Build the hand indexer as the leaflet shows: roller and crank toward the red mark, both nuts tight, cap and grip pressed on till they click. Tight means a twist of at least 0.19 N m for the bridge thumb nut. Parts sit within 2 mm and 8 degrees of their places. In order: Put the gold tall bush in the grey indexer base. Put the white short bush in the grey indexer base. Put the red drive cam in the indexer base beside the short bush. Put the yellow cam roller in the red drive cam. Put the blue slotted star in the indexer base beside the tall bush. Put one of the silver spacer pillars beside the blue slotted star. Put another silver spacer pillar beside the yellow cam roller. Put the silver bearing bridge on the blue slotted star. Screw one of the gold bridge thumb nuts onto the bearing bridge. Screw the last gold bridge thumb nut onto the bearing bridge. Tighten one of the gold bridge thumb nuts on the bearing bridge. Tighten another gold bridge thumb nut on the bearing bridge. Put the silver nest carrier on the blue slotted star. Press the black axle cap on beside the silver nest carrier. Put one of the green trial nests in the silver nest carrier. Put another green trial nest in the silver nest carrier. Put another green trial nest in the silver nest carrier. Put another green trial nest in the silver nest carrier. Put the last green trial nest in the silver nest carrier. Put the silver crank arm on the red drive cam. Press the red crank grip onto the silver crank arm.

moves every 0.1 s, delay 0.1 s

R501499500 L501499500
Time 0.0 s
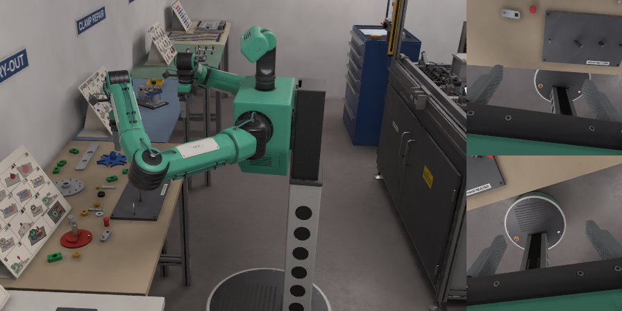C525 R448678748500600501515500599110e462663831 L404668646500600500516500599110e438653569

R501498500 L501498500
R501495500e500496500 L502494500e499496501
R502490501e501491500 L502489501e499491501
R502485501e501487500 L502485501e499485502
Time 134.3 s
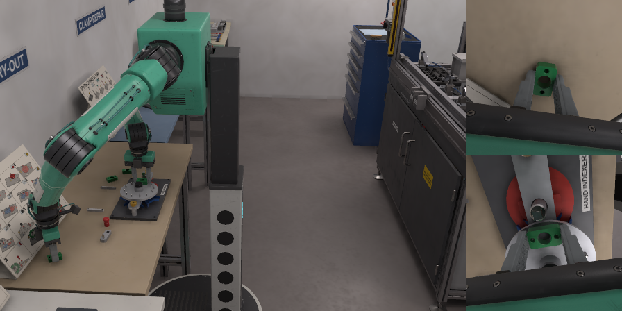C525 R408729687500600508600500495044e381666772 L351746587500600501545501411025e396626536

hold
hold
R501498501 L502497501
R500487501 L503485503
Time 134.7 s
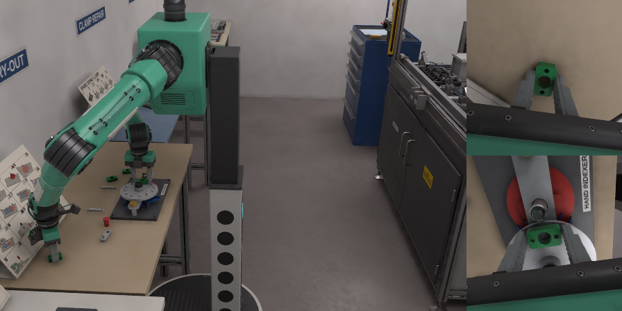C525 R408729687500600508600501495049e381666772 L351745587500600501545501411025e396626536

R498476502 L505473507499501500500
R491475508499500500500 L513471518500504500500
R483482515497500500500 L521475528500506500500
R470490523496501500500 L527480537500507500500
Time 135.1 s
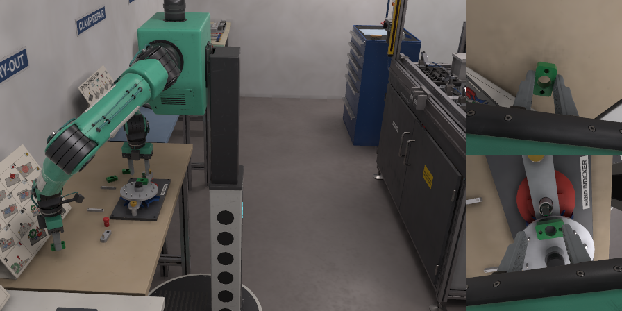C525 R404719690499600506600501495049e378661777 L356734594500600501540501409025e399622534

R460498529495502500489 L530484542500508500500
R456503531495502500500 L532488544500509500500
R457505531495502500500 L532489544500509500500
R456506531495502501500 L533489543500509499500e483513514
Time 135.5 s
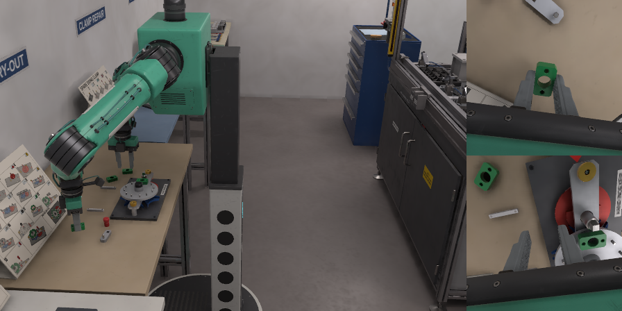C525 R388720701500600500600500493038e378653791 L368729610500600500530500405025e397624535

R456506532494502501500 L533489544500509499500e480516518
R455506532494501501500 L532490544500509500500e480520521
R456507532494501501500 L532490545500508500500e479523524
R457507531495502501500 L532490544500508500500
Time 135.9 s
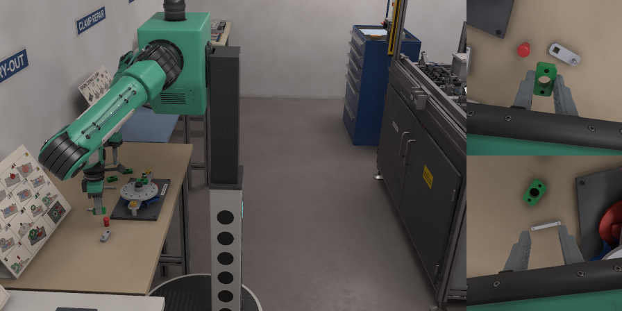C525 R366723716499600490600500490038e384641809 L384724631501600500515500401025e387634545

R456506531495502501500 L533490544500509500500
R456506531495502501500 L533491543500509500500
R455506532494502501500e503488510 L532492543500509499500
R456506531494502501500 L529496539501508499500
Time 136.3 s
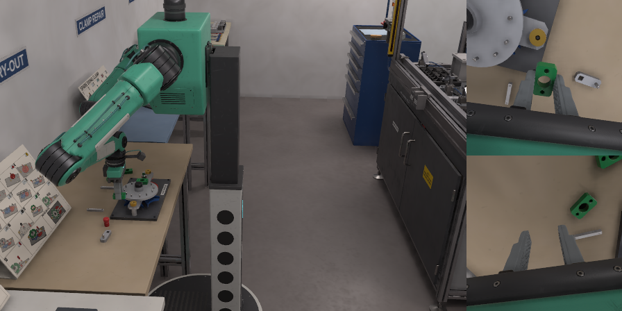C525 R348726728498599484599500488038e387637814 L396721648501600500503500400025e381644557

R456506530495502501500 L525501533501507500500
R457506530495502501500 L518509522500505500500
R457506530495502502500 L510514511
R457506530495502502500 L505509504
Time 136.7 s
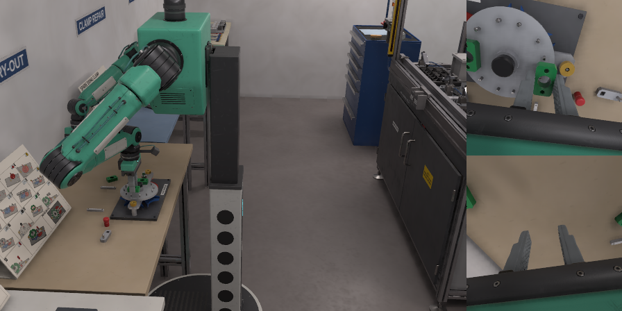C525 R326730744496597475599500484038e387634816 L405724661501600500494500400025e376656573

R456507529495502501500
R459510527495501501500
R464513525496501502500
R475516518498501501500
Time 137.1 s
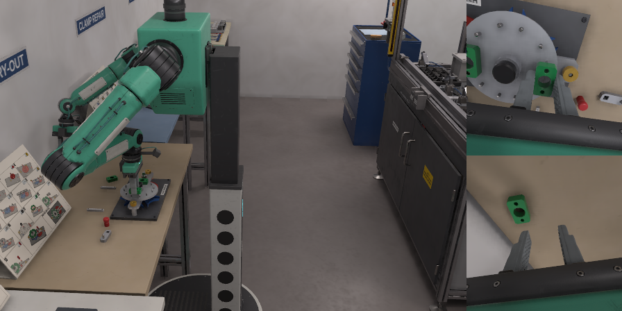C525 R307734756495594467598500482038e384638811 L406724661501600500494500400025e376656574

R487517509499501501500
R496511503
R500503500
hold
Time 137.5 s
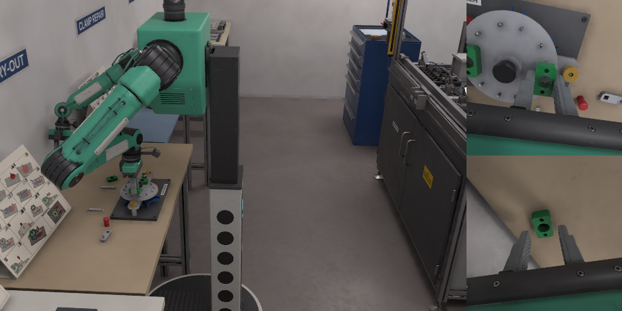C525 R303740759494594466598500482038e383642808 L406724661501600500494500400025e376656574

L501500500
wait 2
R501499499 L501500499
R501499498 L501500498
hold
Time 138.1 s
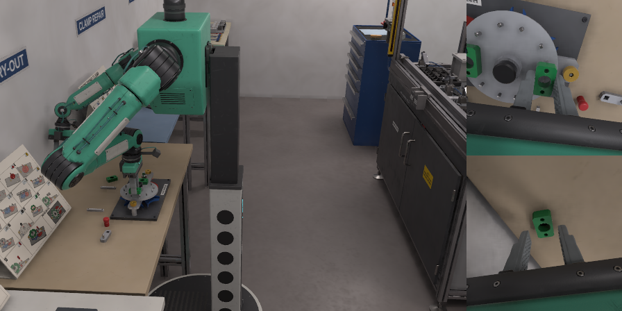C525 R303740758494594466598500482038e383642807 L406725661501600500494500400025e376657574

R501498499
hold
hold
R501506499 L501503500500501501500
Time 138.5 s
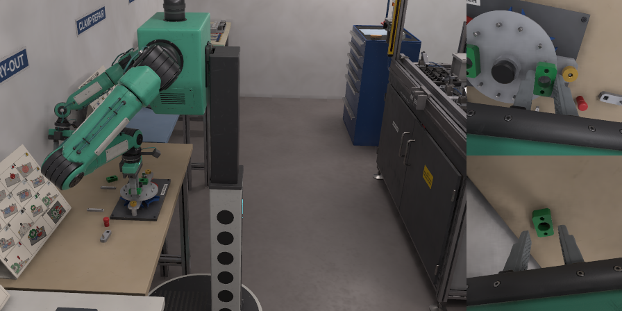C525 R303739758494594467598500482038e382641807 L406725661501600500494500400025e376656573

R501513499 L501507499
R502513499 L501508499
R501508499 L500506499
R501503499 L501503500
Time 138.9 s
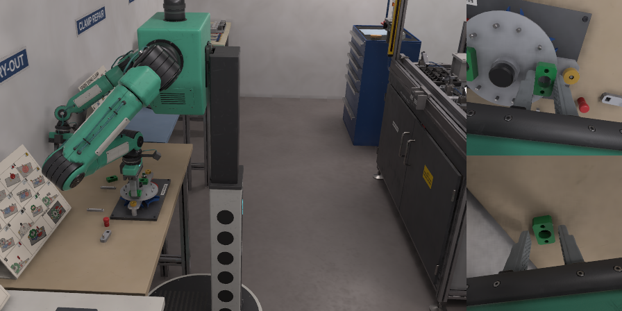C525 R303744758494594466598500482038e382644805 L405728661500600500493500400025e377657574

hold
hold
R501499500500500500462
hold
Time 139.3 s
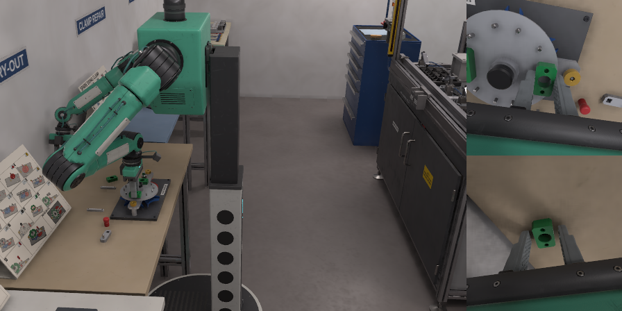C525 R303745758494594466598500482038e382645804 L405728661500600500493500400025e377657574

hold
hold
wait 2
L501501499
L501503499
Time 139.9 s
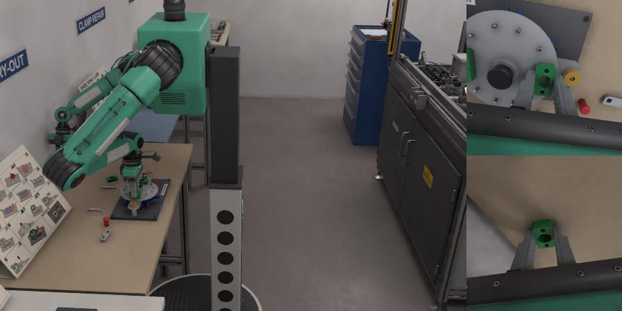C525 R303745758494594466598500482025e382645804 L405728661500600500493500400025e377657574

hold
L501501500500500500510
hold
hold
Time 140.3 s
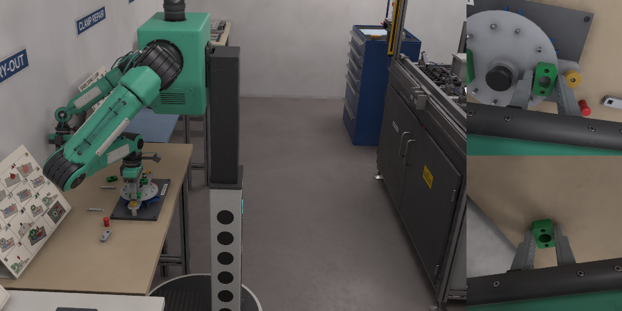C525 R303745758494594466598500482025e382645804 L405729661500600500493500400035e377658574

hold
R502497499 L501498499
R504486497 L500487499
R507474494500499500500 L498476499500499500500
R516472485500497500500 L492475500500497500500
